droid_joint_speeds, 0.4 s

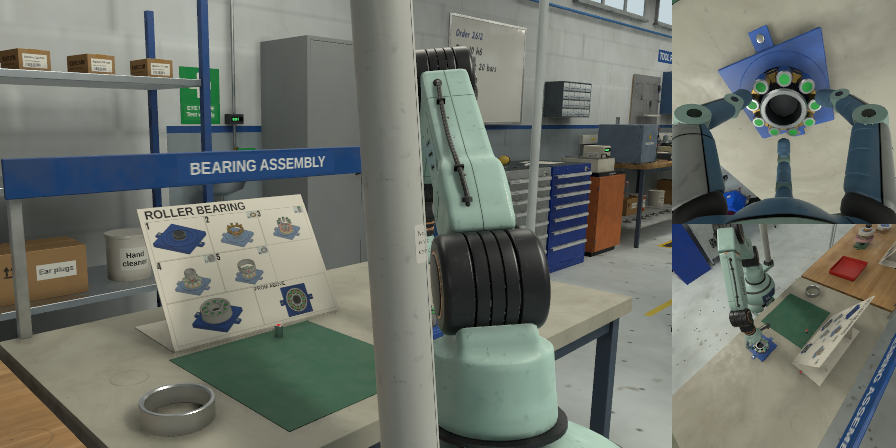R joints 44 39 87 6 50 2, 395 -395 942, 0 0 -100, 64 -77 0, 80, tips 0 -49 146, 42 23 146, -41 23 146. Torso joints 294. Base. Camera -396 603 1327, 71 -68 -17, -69 -72 1

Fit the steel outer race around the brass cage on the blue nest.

[0.00, -0.06, 0.06, 0.00, -0.04, 0.00, 0.31, 0.000, -0.029, 0.000, 0.024, 0.014, 0.000, -0.024, 0.014, 0.000, 0.000, 0.000, 0.000, 0.000]
